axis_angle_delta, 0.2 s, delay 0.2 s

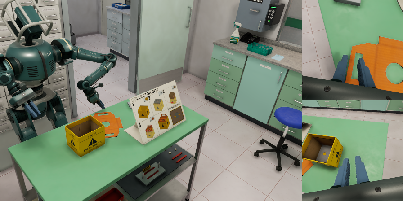R 462 -265 276, 65 17 -74, 27 -96 0, 14. L 394 235 56, 33 45 -83, 79 -61 -1, 23. Base. Camera 1460 -784 1001, -47 71 -52, 81 59 7

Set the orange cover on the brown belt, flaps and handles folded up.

right position: 0.0 0.0 -0.1; rotation: 0.98 0.07 -0.20 0.1
left position: 0.0 -0.1 -0.4; rotation: -0.11 0.52 -0.85 0.1
base: 0.0 0.0 0.0
